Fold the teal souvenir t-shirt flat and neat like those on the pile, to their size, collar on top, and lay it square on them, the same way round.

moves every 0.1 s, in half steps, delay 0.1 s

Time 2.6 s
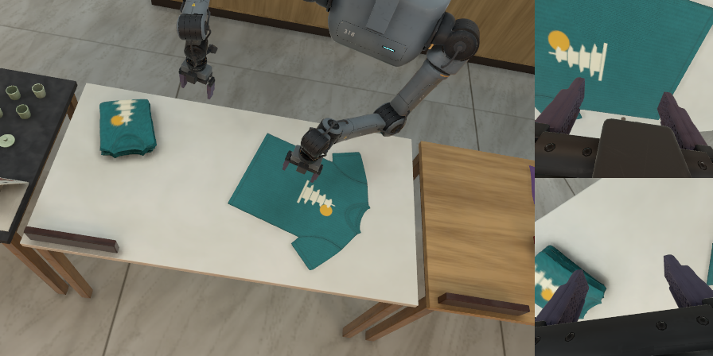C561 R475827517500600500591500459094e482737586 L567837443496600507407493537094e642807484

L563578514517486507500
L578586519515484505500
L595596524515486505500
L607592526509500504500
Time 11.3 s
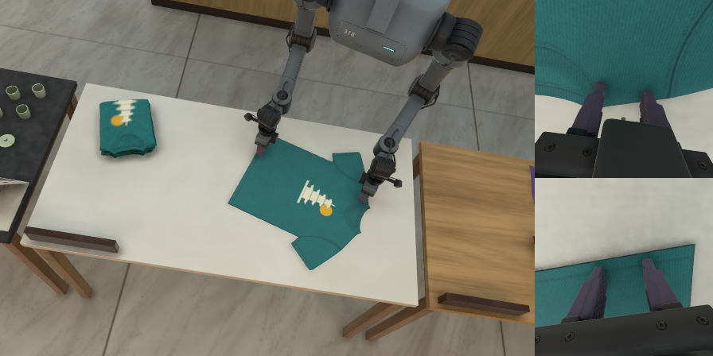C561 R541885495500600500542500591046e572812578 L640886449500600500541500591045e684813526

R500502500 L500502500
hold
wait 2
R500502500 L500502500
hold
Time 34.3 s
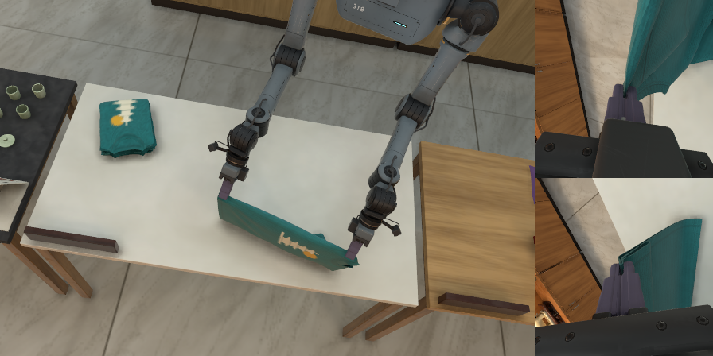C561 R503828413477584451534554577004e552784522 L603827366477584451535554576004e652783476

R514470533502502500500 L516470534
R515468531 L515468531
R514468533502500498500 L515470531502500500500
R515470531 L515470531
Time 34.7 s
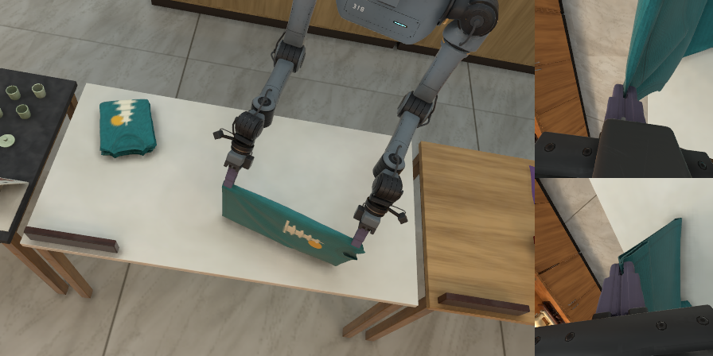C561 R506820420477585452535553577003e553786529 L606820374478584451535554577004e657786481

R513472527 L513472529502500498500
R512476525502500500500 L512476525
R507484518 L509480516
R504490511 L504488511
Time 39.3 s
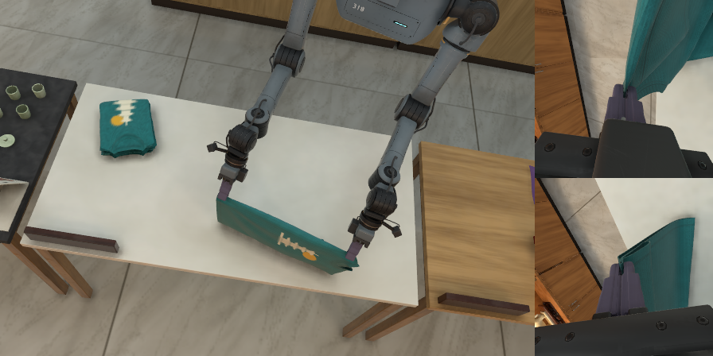C561 R501827409477584451535554577003e551782519 L601827363477584451535555576004e651782474

R491522480 L491522482
R491522482 L491522480498498502500
R491522482498500502500 L493522482
R493524484 L493524484498500500500
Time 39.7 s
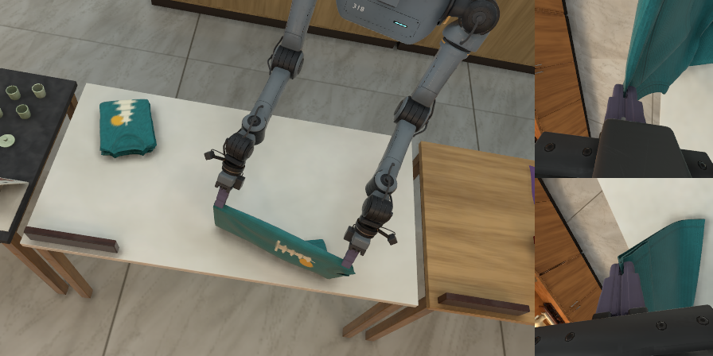C561 R500832405477584450535555576003e550780515 L599832359477583450534555576004e649779469

R492520486 L494522487
R494516489 L494516489
R495512493 L498512491
R499510496 L499508494
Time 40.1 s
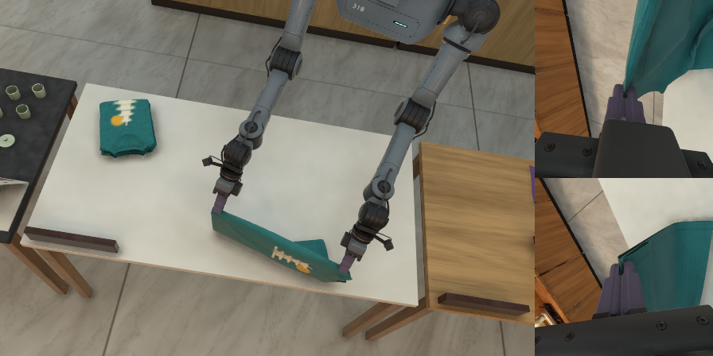C561 R498836402476583450534556576003e548777512 L598836356477583449534556576004e648777466

L498504498
hold
hold
hold
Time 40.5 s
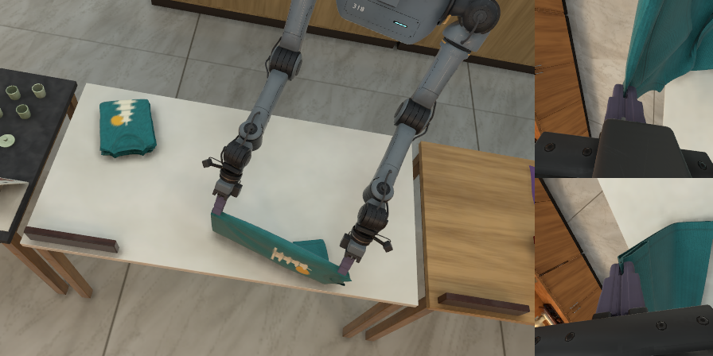C561 R498837402476583450534556576003e547777511 L598837356477583449534556576004e648776465

hold
R498500500
hold
hold
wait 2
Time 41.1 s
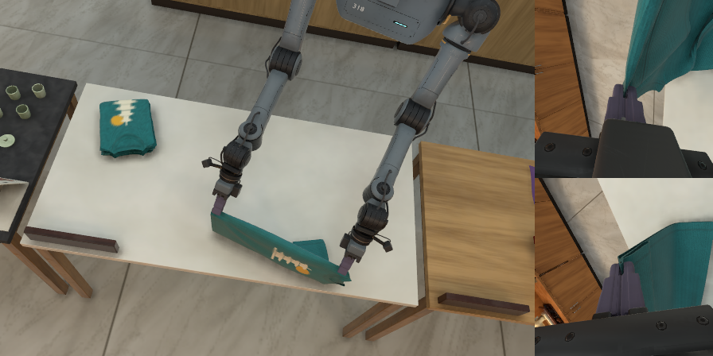C561 R498837402476583450534556576003e547777511 L598837356477583449534556576004e648776465

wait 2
R500502500498500500500 L500502500
R500504500 L500506500498500502500
R502510500498500502500 L502510500
R502512500 L502512500
R502516502498500502500 L502514500498500502500
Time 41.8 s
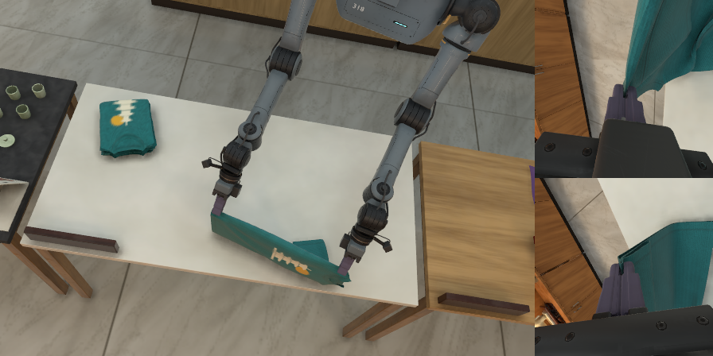C561 R498838402476582449534557575003e548777511 L598839356476582449534557575004e648776465

R500518502 L500516502496500501500
R501522506498500502500 L501522506496500501500
R501520506496500501500e511506504 L503522505496500501500
R504522509496500501500 L504522509496500501500
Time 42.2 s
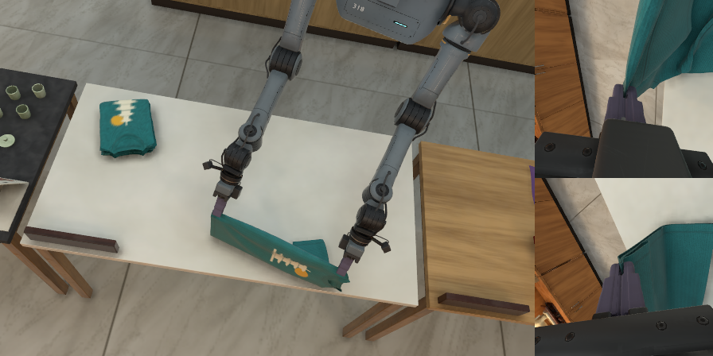C561 R498842402475581448534558574003e548777512 L598842356476581447533559574004e648777466

R508520512495500503500 L506520513495500503500
R507520518495500503500 L507520518495500503500
R509520520495500503500 L511520518496500501500e503514525
R509518520493500503500 L510518520496500501500
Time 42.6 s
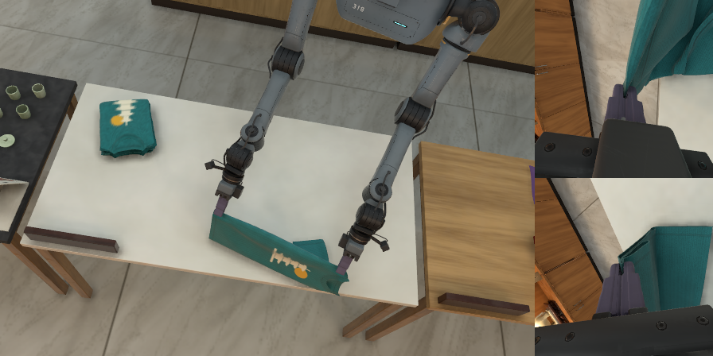C561 R500847405474579445533561572003e550780515 L599847359474579444532561572004e650779469

R508518522 L508518522495500503500
R508520522496500501500 L510520522495500503500
R509518520495500503500 L510520520496500501500
R509520520495500503500 L509518518496500501500
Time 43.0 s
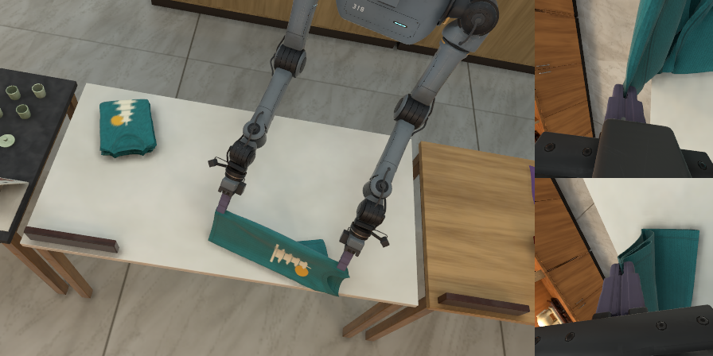C561 R501851409473577442532563570003e553783520 L601851363473577442532564570004e651782475

R509520518496500501500 L509520518496500501500
R509520518496500501500 L509520518495500503500
R509518518 L509520518496500501500
R509520518498500502500 L509520518496500501500
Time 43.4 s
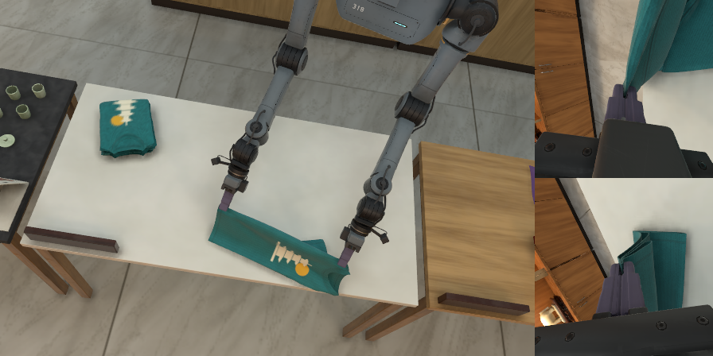C561 R504856414472575440531567568003e555785525 L603856368472575440531567568004e653784479

R507520518496500501500 L507520518
R509520520496500501500 L509520518498500502500
R507520520496500501500 L509520518496500501500
R509520518498500502500 L509520518496500501500
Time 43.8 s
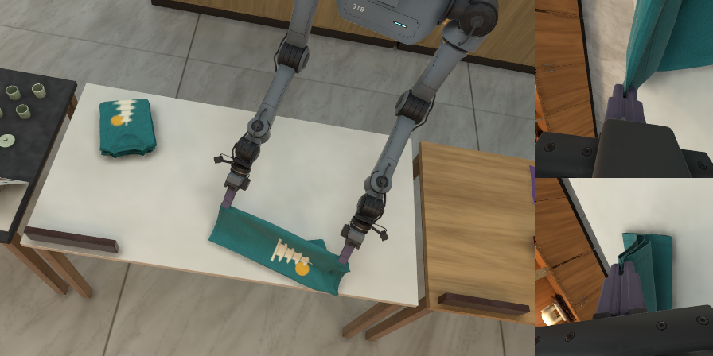C561 R505860418471573438530568566003e556787529 L605860372471573438530568566004e655786483

R509520518497500504500 L507520518498500502500
R509520518495500503500 L509522518498500502500
R507522520 L509520518496500501500
R507520518496500501500 L509520520495500503500
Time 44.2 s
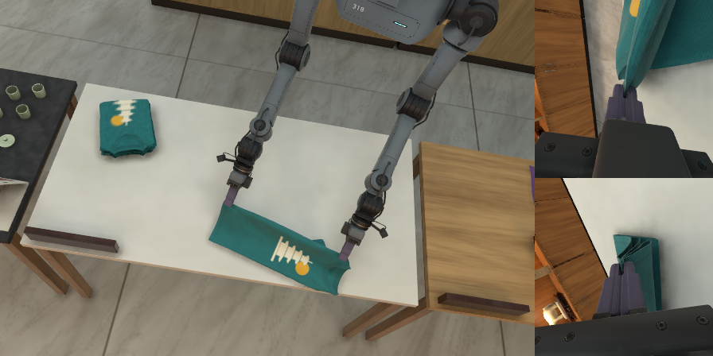C561 R507865422470571436529571565003e558788532 L607865376471571436529570565004e657787486

R507520516 L507520518
R509522518498500502500 L509520516496500501500
R507522516496500501500 L507520516496500501500
R509522518 L509524518498500502500e498500510
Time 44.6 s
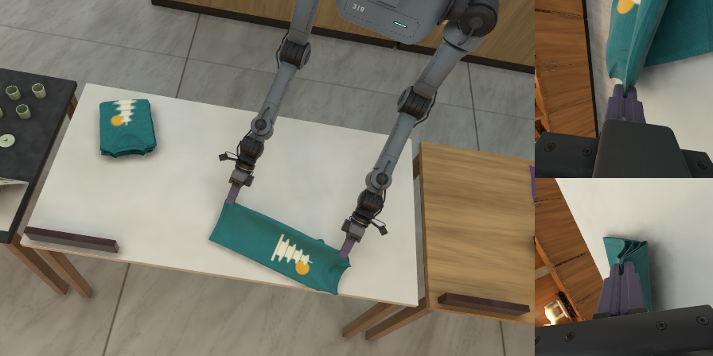C561 R509869426470569434528572563003e558788535 L609869380470569434528573563004e659788488

R507520518498502502500 L509522518498500502500
R507520518498502502500 L507520518496500501500
R509522518498500502500 L509520518
R509520518498500502500 L509520518
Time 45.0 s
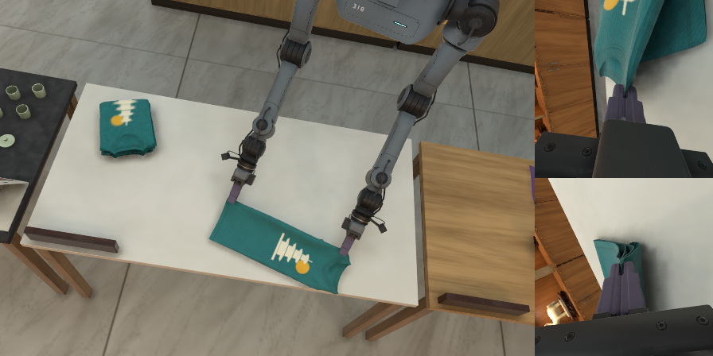C561 R511874430469567433528574561003e559789537 L610874384469567433528574561004e659788491

R507516516498500502500 L507518516498500502500
R508514514 L508516514
R506514513 L506514513
R504512511498500500500 L504510509
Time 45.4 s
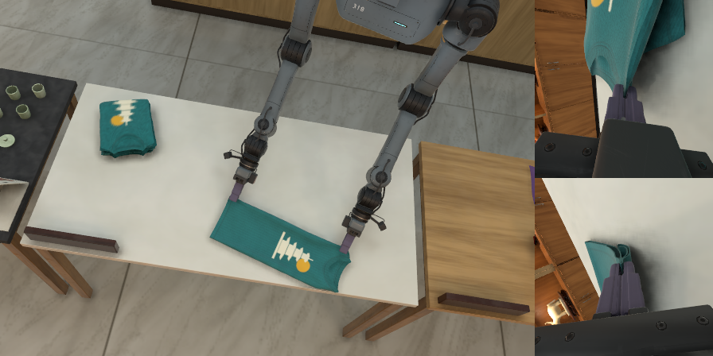C561 R512878433468566432527575560003e560789539 L612878387468566432527575560004e660789492

R504510509 L502508509
R503506507 L503506507
R501504504 L503504505
hold
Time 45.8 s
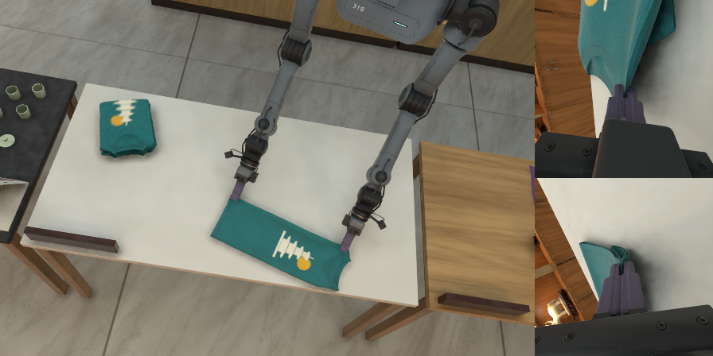C561 R513880435468566432527575560003e560789539 L613880389468566432527575560004e660789492

hold
L500500500
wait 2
R502500502e508500499 L502502502
R503504507 L503504505498500502500
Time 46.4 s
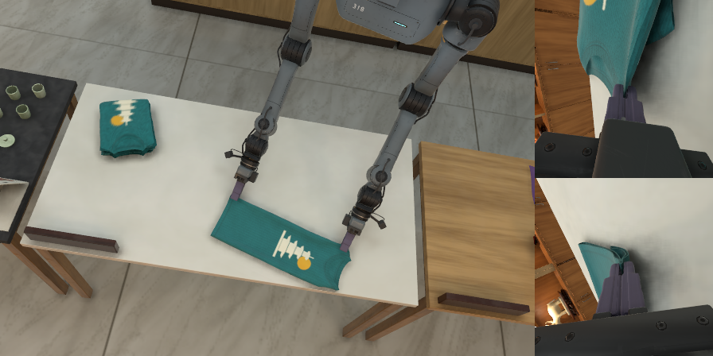C561 R513880436468566432527575560003e560789539 L613880390468566432527575560004e660789493

R504506509498500502500 L504506509
R504508511 L504508511
R504508511 L504508511498500500500
R504508509 L504508509
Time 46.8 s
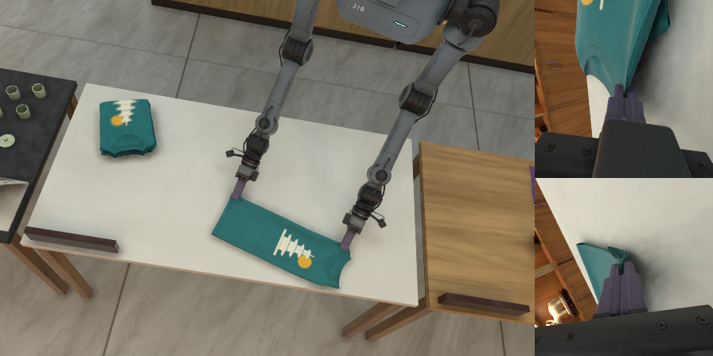C561 R514882438468565431527576559003e561789540 L614882392468565431527576559004e661789493

R504506509 L504506509
R503504507498500502500 L503504505
R501502504 L502502502
R502502502500500500500 L500500500498500502500
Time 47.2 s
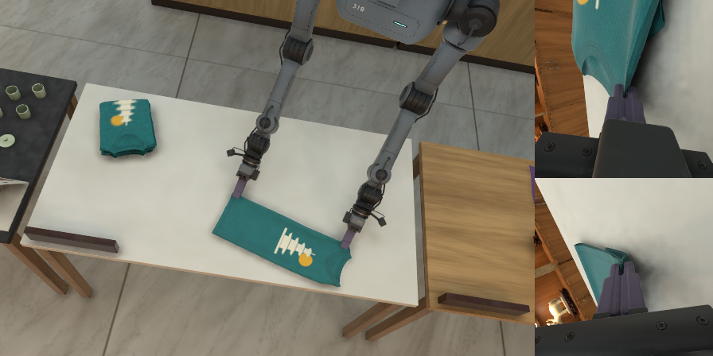C561 R515883439467564430526577558003e561790541 L615883393468565431527576559004e661789494

hold
R500500500 L502500500500500500500
hold
L500500500
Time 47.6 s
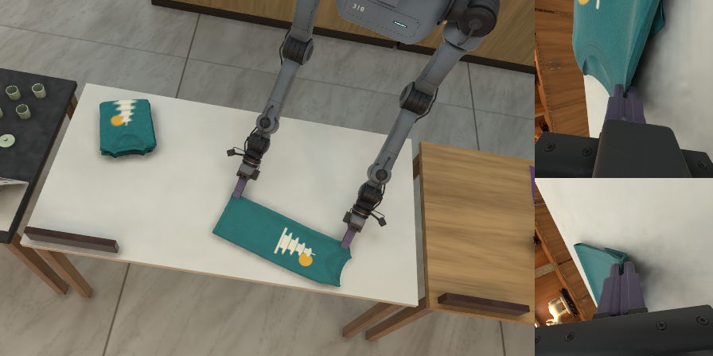C561 R515883439468564431527577559003e561790541 L615883393468564430526577558004e662789494

hold
R500500500500500500516 L500500500500500500516
hold
hold
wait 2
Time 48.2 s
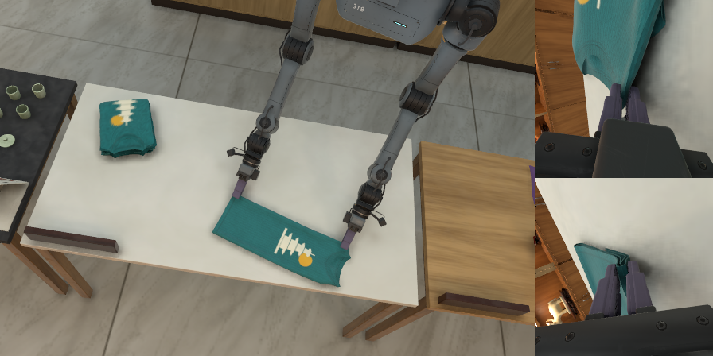C561 R515883439468564431527577559020e561790541 L615883393468564430527577558017e662789494

hold
L500500502
R503494505 L501494506
R506488511500500500504 L504488511500500500504
R509482518 L509484518
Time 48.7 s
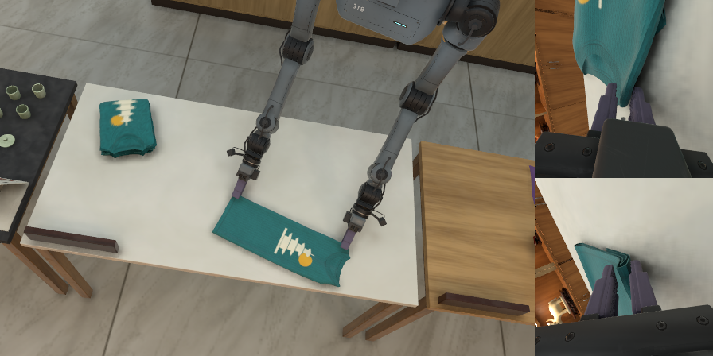C561 R515882440468564431527577559019e562790542 L615882394468564430527577558020e662790495

R510478522500500500508 L510478522500500500508
R510474524502500500500 L511474527502500500500
R510472524504500499510 L511472527504500499503
R509472520505500497500 L509472520507500497500
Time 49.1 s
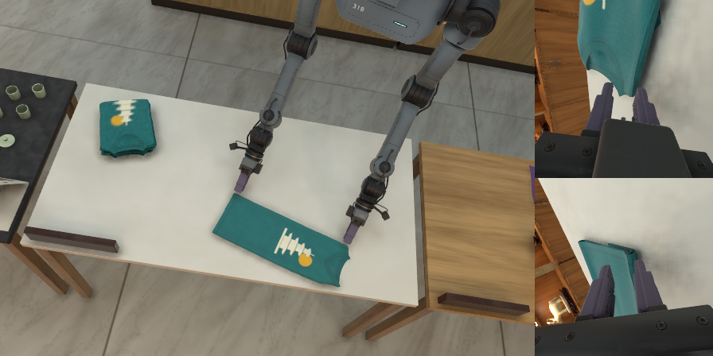C561 R517878445468565431527576559027e566791550 L617878398468565431527576559028e665791504

R505472515507500495505 L506472513507500495504e500498531
R506466511511500494500 L506466511511500494500
R506458513515500495504e521498516 L506456513515500495505
R504452509518500493500 L504452509516500493500
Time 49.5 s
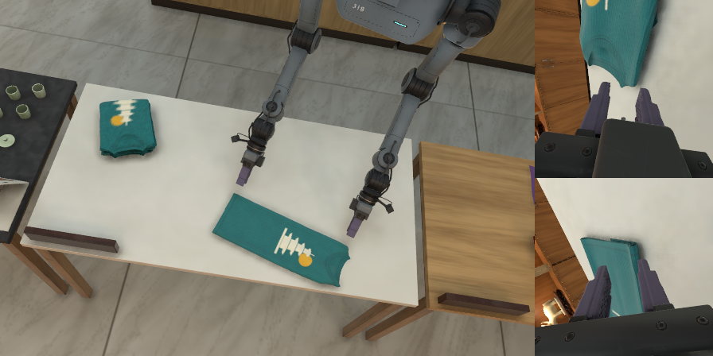C561 R519871448470570435529571564035e570790557 L619871402470570435529571564035e666790512

R502452502518500491505 L502452502518500491504
R497450495518500491500 L497452495518500491500
R497450493518500491504 L497450493518500491504
R498450491520500491500 L497452493520500491500
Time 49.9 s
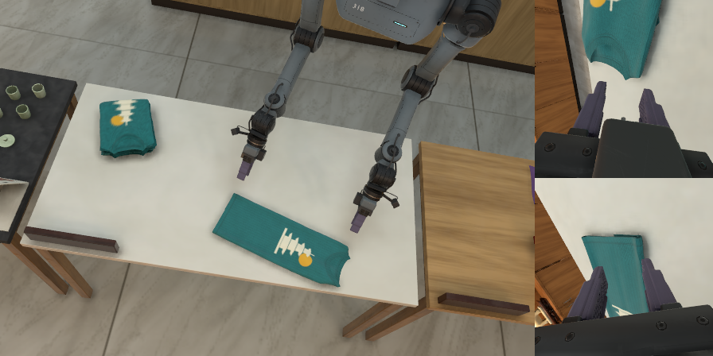C561 R520860450475580446533560573044e572790557 L619860403475580445533561572043e666790514

R496452491520500491503 L496452491520500491504e485502469
R494452489520500491500 L494450487520500491500e489500461
R494452489520500491503 L494452489520500491500e496500455
R494452489518500491500 L496452489518500491500e501500449
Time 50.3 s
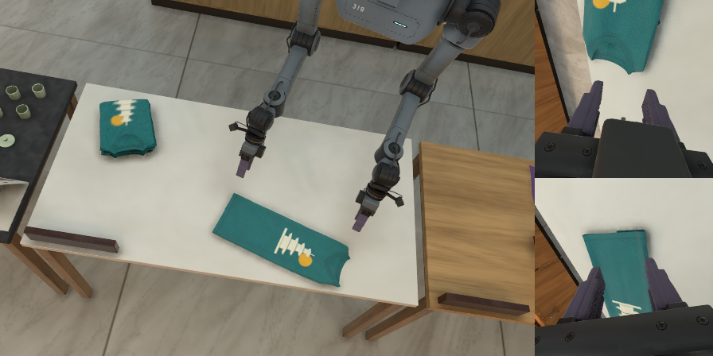C561 R519849448480589458537546581051e568791552 L618849402480588458536547581051e664790508

R494452489518500491503 L494452489518500491505e502498445
R494452487518500491500 L495452485518500491500e501496441
R493454482516500493500 L493454482516500491500e497494440
R493464484513500494500 L494462487514500492500e495492450
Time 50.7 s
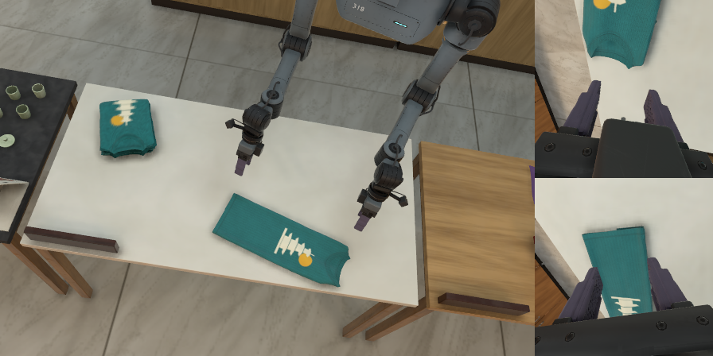C561 R518838445486595471539532586057e559790545 L617838399486594470539533586056e665790496

R494474491511500496500 L494474491511500496500e495492462
R499486496507500497500 L499488496
R500496498 L502496498
hold
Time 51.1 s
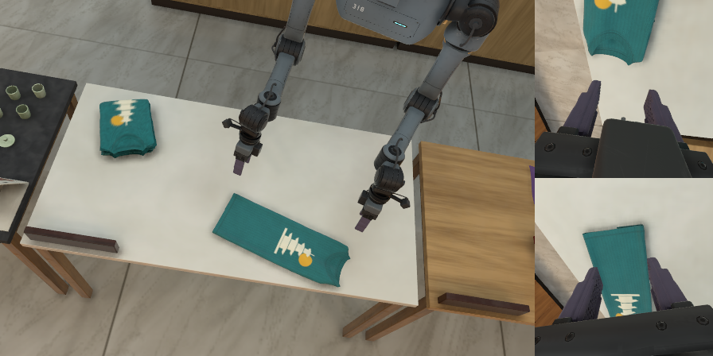C561 R517832443489597478540524588057e554789539 L616832397490597477540525588056e664789488

hold
B500500501
B502494507
B505484519
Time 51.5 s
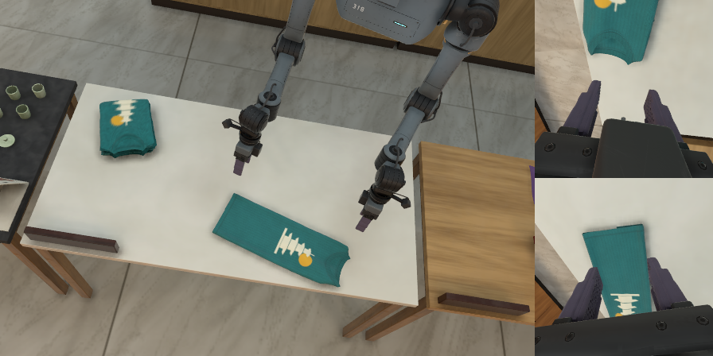C561 R517832442489597478540524588057e554789538 L617832397490597477540525588056e664789488

B509472532
B513462544
B517454554
R498498500 B519447562
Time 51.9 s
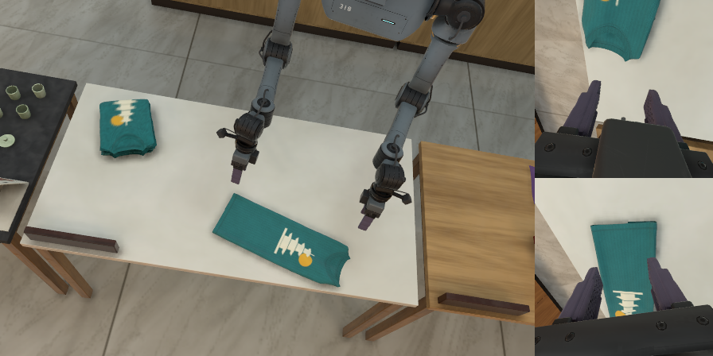C561 R514833433492597477530524592057e543789533 L618832398492597476530525592056e657789493

B521443568
B522441570
B522441570
B521443568
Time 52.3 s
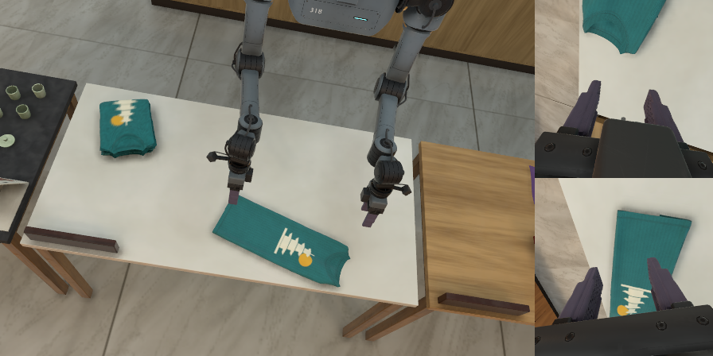C561 R511832413497597476510524597057e519789518 L621832401497597475510525596056e639789502

B519448562
B517454554
B513462545
B509472533
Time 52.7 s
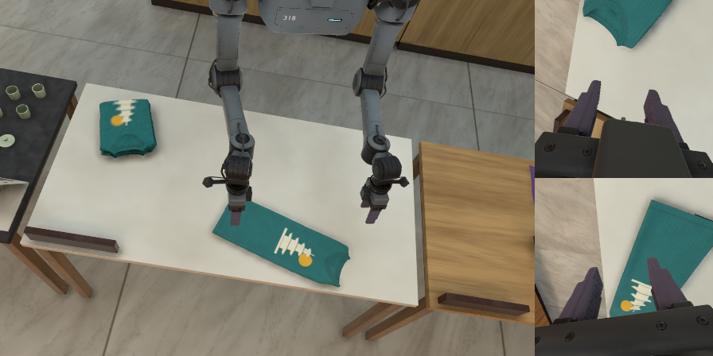C561 R512832396501597476492524597057e500789500 L622832404502597475492525597056e621789507

B506483520
hold
hold
L502500502502500500500
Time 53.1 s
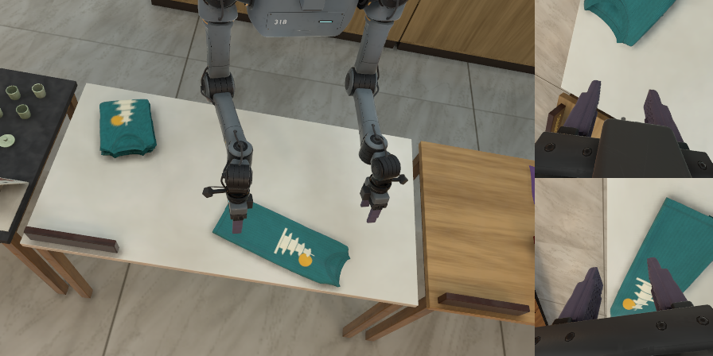C561 R513832391502597476487524596057e494789492 L622832405503597475487525596056e615789508

hold
L498500498
hold
hold
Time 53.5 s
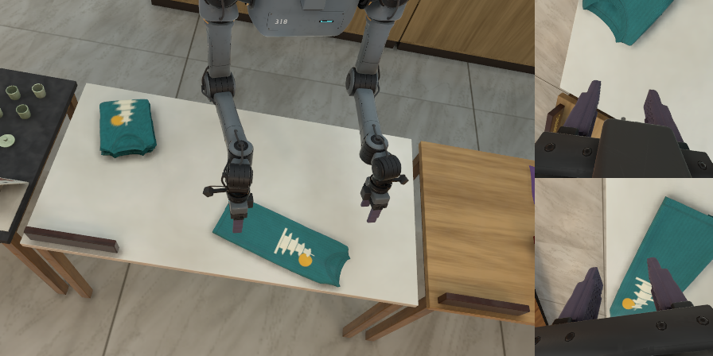C561 R514832391502597476487524596057e495789492 L623832405503597476487524596056e615789507

L500500500
R500504500 L500504500
R500514500e500514500 L500514500e500514500
R500526500e500528500 L500526500e500528500
R500536502e500538500 L500536500e500538500
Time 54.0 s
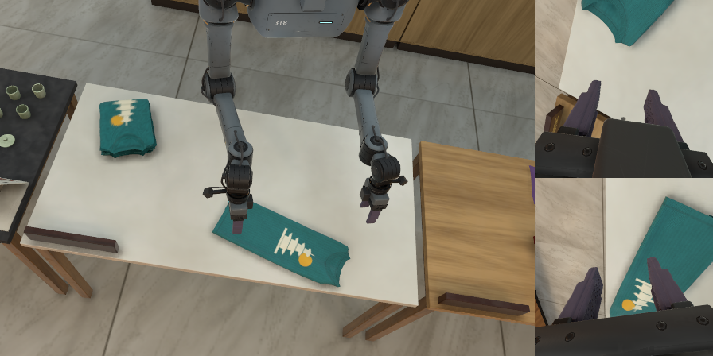C561 R514835391502597476487524596057e495790492 L623835405503597476487524596056e615790507

R500544500e502540500 L500544500e500540500
R500552500e502542502 L500552500e498542502
R500548500e500542502 L500548500e498542502
R500542500e500542500 L500540500e500542500
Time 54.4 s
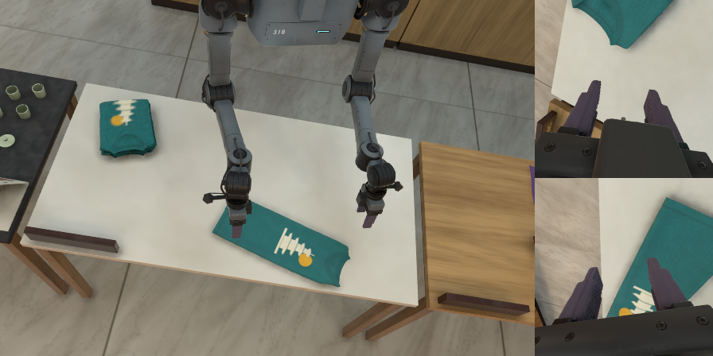C561 R513845391502597476487524596057e495799493 L623845405503597476487524596056e614798507

R500542500e500542500 L500542500e500542500
R500542500e500542500 L500542500e500542500
R500542500e500542500 L500542502e500542500
R500538500e500542500 L500540500e500542500
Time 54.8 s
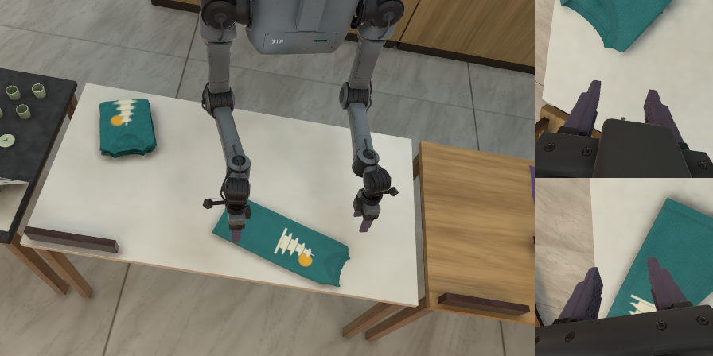C561 R513854391502597476487524596057e495808493 L623854405503597476487524596056e614808507

R500540500e500542500 L500542500e500542500
R500542500e500542500 L500542500e500542500
R500544500e500542500 L500542500e500542500
R500542500e500542500 L500540500e500542500
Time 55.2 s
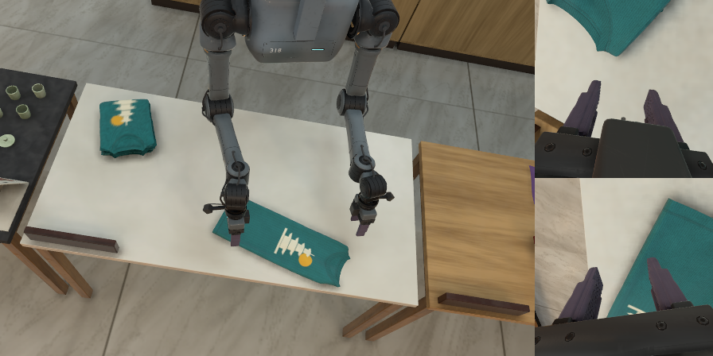C561 R514864391502597476487524596057e495817493 L623864405503597476487524596056e614817507

R500538500e500542500 L500538500e502542500
R500530500e498540498 L500530500e504540499
R500518500e496530497 L500518500e504530499
L500506498
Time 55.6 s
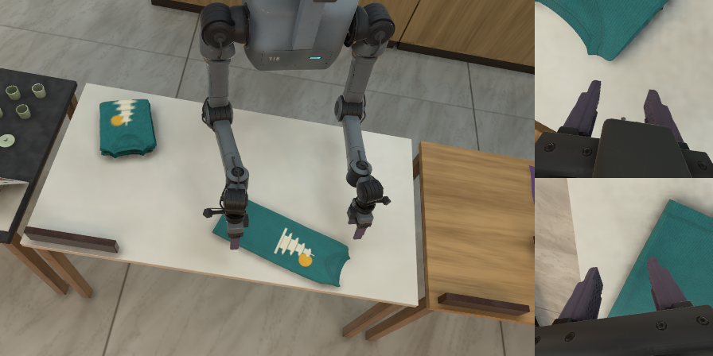C561 R514871392502597476487524596057e495827493 L623871405503597476487524596056e615826507

hold
hold
hold
hold
R504500499500498500500 L494500501500498500500
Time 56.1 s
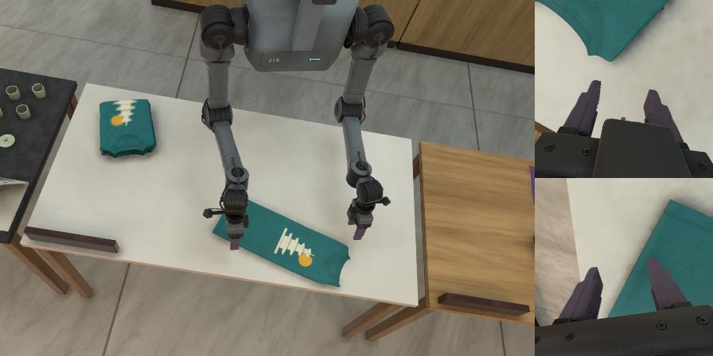C561 R514871391502597476487524596057e495828492 L623872405503597476487524596056e615828507

R509498498502494500500 L487498504502494500500
R515496497502488502500 L481496505504488503500
R521496494504484503500 L473494503504484503500
R528494493506480503500 L464494506504480503500
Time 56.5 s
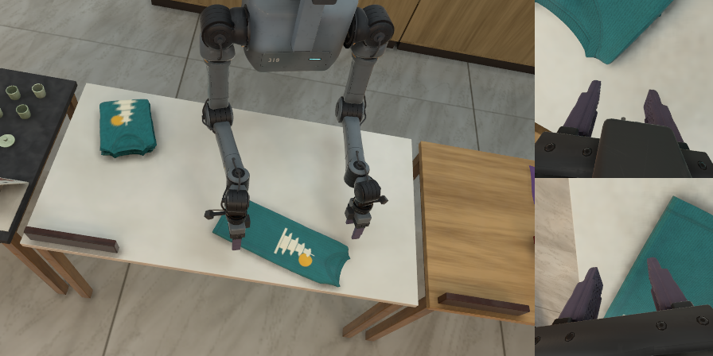C561 R515871391503597477483523596057e495828491 L620871405503597477482523596056e616828507

R532492490506478503500 L458494508504478503500
R536494490506474503500 L451494509506474503500
R538494491506472503500 L449496511507472505500
R538494491506472503500 L450496509505474505500
